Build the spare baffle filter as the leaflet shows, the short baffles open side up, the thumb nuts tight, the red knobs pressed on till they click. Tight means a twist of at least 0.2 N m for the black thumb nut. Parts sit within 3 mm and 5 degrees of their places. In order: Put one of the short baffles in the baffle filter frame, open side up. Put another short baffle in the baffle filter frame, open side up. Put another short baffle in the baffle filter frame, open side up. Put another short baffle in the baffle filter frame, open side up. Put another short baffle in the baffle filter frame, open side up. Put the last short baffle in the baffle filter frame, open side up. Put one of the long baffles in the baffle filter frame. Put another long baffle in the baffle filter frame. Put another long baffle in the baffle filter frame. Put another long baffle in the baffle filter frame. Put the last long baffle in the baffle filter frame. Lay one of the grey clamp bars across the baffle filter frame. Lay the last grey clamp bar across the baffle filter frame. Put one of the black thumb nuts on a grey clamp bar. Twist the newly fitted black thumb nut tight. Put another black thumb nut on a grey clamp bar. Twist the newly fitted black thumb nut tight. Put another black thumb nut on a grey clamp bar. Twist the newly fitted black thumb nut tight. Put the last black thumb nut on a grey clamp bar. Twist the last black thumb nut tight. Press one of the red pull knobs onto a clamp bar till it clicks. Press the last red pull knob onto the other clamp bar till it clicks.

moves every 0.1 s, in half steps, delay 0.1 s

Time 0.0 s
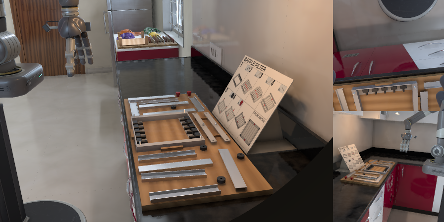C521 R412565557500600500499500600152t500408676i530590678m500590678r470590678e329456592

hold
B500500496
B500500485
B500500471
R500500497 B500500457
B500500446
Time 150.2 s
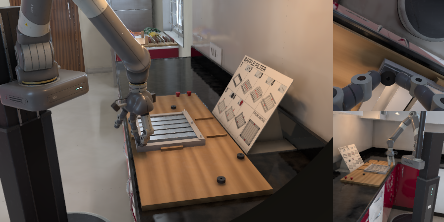C521 R470623522498600503447497585020t500477676i530617663m500520678r470618662e411477511

R500498500500592500500i500492505r500492506
R500498500500604500500i500492505r500492505
R500498500500608500500i500492505r500492505
R500498500500610500500i500492505r500492505
R500498500500608500500i500492505r500492505
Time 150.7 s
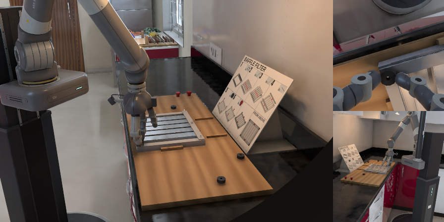C521 R471623522501600503537497593020t500476676i530606671m500520678r470606671e413473520

R500498500500608500500
R500498500499608499500
R500498500499608499500
R500498500500608500500
R500498500500608500500
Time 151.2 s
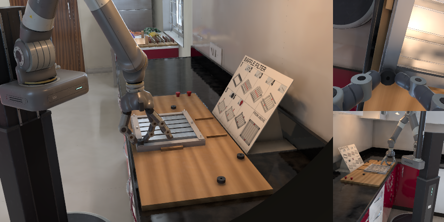C521 R470623522503600501597496525020t500476676i530599675m500520678r470600675e416470529

R500498500500608500500
R501498501500608500500
R501498501500608500500
R501498501499608499500
R501498501499608499500
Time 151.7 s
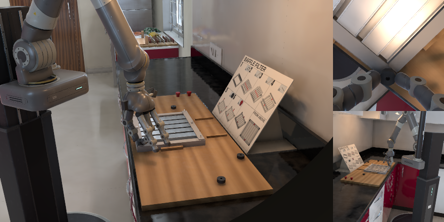C521 R470623522502600498562497421020t500476676i530599675m500520678r470600675e421470542

R501498501500608500500
R500498500500608500500
R501498499500608500500
R503498500500608500500
R503498500500608500500
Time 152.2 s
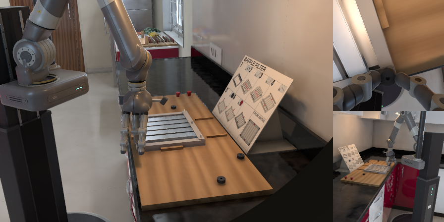C521 R470623522499600497463497407020t500476676i530599675m500520678r470600675e426471552

R503498500499606501500
R500498500499604501500
R499500501500594500500
R500500500500576500500t500508497m500486494
R500500500500546500500t500503499m500495498
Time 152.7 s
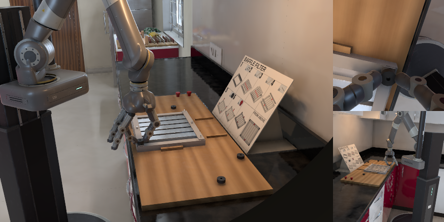C521 R470623522497600500403497478019t500478676i530599675m500520678r470600675e430474560

R501500501500520500500t500499500m500501500
Rt500497500m500502500
Rt500496500m500502500
Rt500495500m500503500
Ri500512492m500504499r500512492
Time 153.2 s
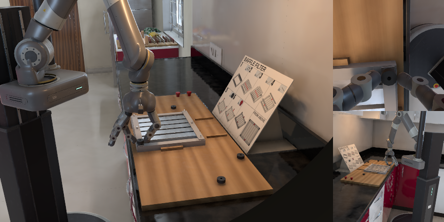C521 R471623522497600500400497493025t500475676i530599675m500524679r470600675e431474561

Ri500515491r500515491
R499500499500494500500i500516490m500502499r500515490
R499500499500464500500t500499500i500514489r500514490
R499500501500428500500i500508493r500509492
R500500500500406500500r500511491
